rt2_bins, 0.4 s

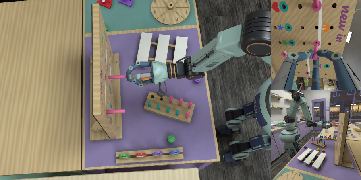R 633 -118 303, 100 1 -7, 6 -50 86, 7, tips 0 -14 145, 9 5 144, -9 5 144. Base. Camera 573 342 1368, 3 -35 -94, -100 6 -6

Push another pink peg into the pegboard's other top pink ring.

0 137 128 128 128 128 128 230 128 128 128 128 128 128 128 128 128 128 128 128
